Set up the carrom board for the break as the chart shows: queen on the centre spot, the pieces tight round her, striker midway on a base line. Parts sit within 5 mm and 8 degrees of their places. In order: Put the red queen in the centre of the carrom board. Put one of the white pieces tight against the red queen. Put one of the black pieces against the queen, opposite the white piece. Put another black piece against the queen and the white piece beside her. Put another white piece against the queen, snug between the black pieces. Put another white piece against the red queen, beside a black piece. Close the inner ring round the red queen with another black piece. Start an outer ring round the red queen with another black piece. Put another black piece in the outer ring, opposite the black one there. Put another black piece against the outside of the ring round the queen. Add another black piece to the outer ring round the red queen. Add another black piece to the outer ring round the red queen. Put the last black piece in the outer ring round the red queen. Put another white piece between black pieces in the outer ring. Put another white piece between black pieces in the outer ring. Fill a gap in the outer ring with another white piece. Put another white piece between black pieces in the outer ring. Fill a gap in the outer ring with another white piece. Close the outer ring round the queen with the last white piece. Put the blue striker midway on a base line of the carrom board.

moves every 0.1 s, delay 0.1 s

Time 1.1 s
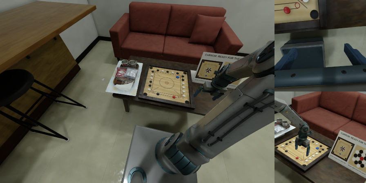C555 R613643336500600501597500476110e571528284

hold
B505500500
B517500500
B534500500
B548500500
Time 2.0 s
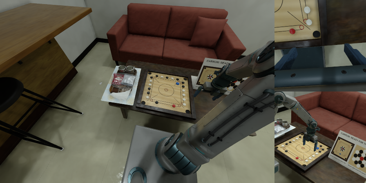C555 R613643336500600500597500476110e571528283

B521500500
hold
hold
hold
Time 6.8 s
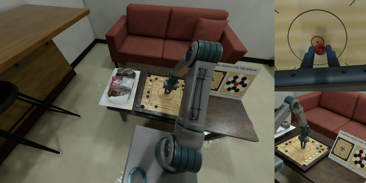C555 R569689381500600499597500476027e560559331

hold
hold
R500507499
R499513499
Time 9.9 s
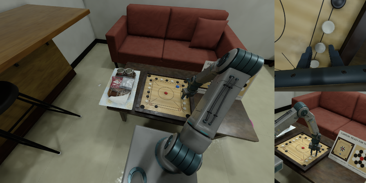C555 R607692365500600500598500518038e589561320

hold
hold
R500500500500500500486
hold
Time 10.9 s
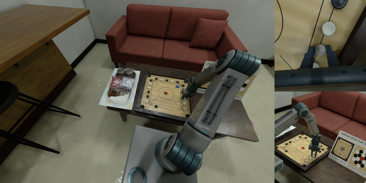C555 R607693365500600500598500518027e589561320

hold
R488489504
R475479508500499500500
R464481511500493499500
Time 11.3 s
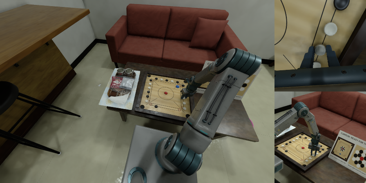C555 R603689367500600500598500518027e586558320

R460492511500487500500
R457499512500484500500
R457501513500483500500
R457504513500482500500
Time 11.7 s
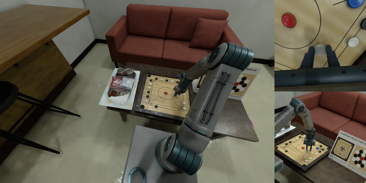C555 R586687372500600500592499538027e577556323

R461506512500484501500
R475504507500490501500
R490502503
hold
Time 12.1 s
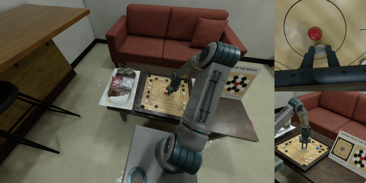C555 R575689375500600500586500552027e573557326

hold
R500507501
R499513501
R498513502
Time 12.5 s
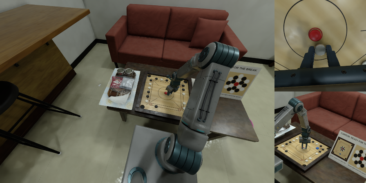C555 R574692376499600500586501552027e573559328

R498506502
hold
R500500500500500499511
R500500500
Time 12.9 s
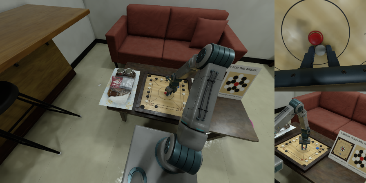C555 R574693376500600500586500552034e572560329

hold
hold
hold
hold
R498488502
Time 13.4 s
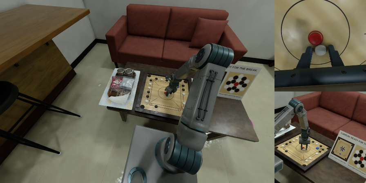C555 R574693376500600500586500552038e572560329

R492479503
R474481505
R456492507
R446498509
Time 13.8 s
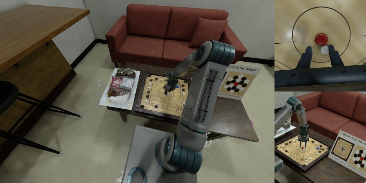C555 R564687378500600500586500552038e565556328

R445499509
R444501508
R444503508
R445504509
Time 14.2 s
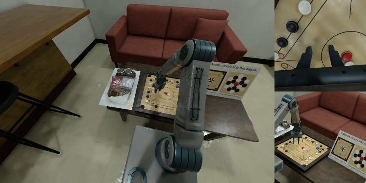C555 R541687382500600500586500552038e551557332

R449505508
R467504505
hold
hold
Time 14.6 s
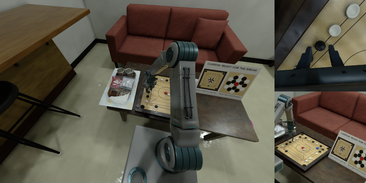C555 R527689384500600500586500552038e542560334

hold
hold
hold
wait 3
R500507500
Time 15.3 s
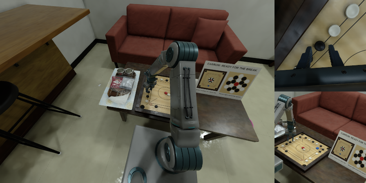C555 R527689384500600500586500552038e542560334

R500514500
R500513500
R500506500
hold
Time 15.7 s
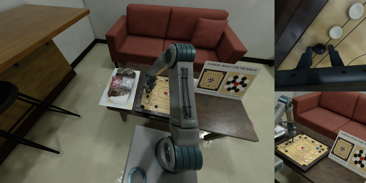C555 R527693385500600500586500552038e542563336

hold
R500500500500500500486
hold
hold
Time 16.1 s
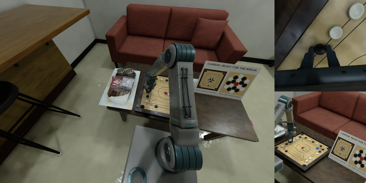C555 R527693385500600500586500552027e542563336

hold
R500500500500500500496
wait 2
R513488501
R527479502
R539480503
R543492503
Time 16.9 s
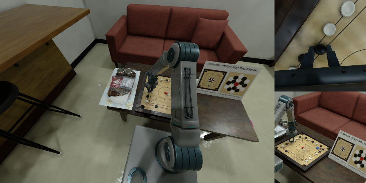C555 R534688385500600500586500552027e548559333

R547499504
R547502503
R547504503
R543506503
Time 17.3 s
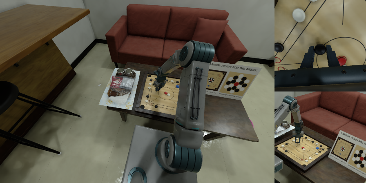C555 R553687386500600500586500552027e560560332

R528504502
R511502501
hold
hold
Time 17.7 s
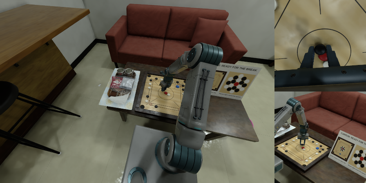C555 R563689387500600500586500552027e564561332

hold
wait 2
R499500500
hold
hold
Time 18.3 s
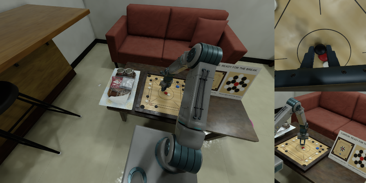C555 R563689387500600500586500552027e564561332

hold
R500507499
R501513498
R502512498
R502506498
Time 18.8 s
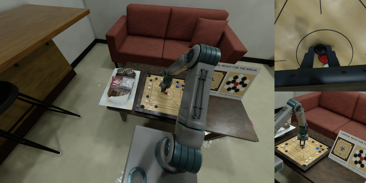C555 R563693386500600500586500552027e564564334

hold
R501501499500500500511
hold
hold
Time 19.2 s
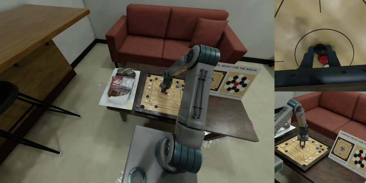C555 R563693386500600500586500552038e565564334

hold
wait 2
R501488501
R505478504500501500500
R518481514500507500500
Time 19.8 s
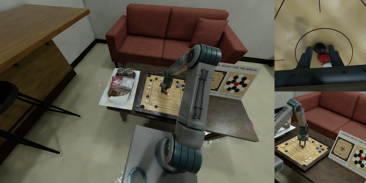C555 R564689387500600500586500551038e565561332

R532493523500514500500
R540499528500519500500
R540499529500519500500
R539500529500519500500
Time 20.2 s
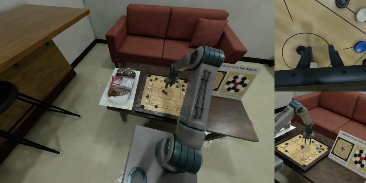C555 R579687397500600500595500530038e571567334

R539502529500519500500
R539502529500519500500
R540503529500519500500
R540504529501519500500
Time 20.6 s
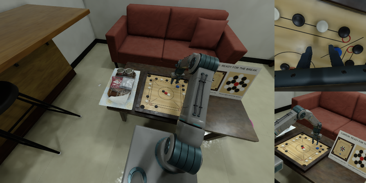C555 R595687409500600499600500503038e576580338

R537505526501518499500
R523504517501511499500
hold
R501499501
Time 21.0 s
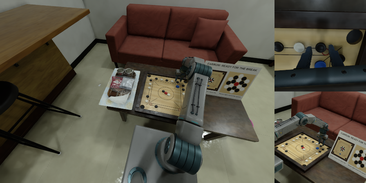C555 R605689416500600500599500487038e579592341

R500499500500500500500
hold
hold
R500508500
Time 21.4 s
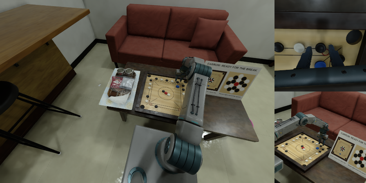C555 R605689416500600500599500487038e579592341

R501515500
R501514500
R500506500
hold
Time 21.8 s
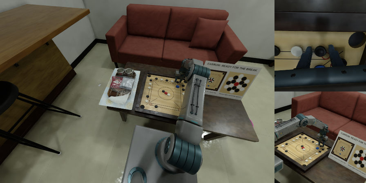C555 R605693416500600500599500487038e579595342

hold
hold
R500500500500500500486
hold
hold
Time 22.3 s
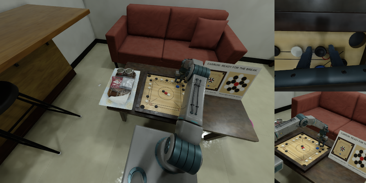C555 R605693416500600500599500487027e579595342

hold
hold
R500499500500500500495
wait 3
R492489491
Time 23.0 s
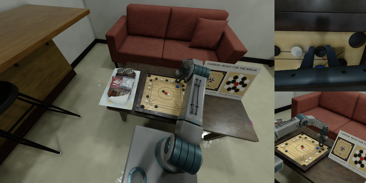C555 R605693416500600500599500487027e579595342

R483479481500501500500
R476479473500507500500
R473492469500514500500
R471498467500518500500
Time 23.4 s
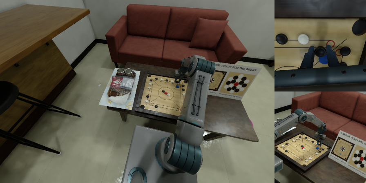C555 R598687408500600500598500480027e575577338

R472499467500519500500
R472501468499519500500
R472503468499519500500
R471503468500519500500
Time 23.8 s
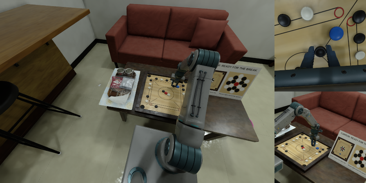C555 R586687395500600500589500455027e566566334

R474504470500518500500
R483503480499511500500
hold
hold
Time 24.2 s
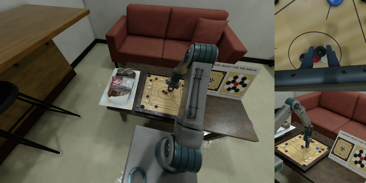C555 R577689385501600500578500438027e561561333

R500500501500500501500
hold
R500500500
R500501500
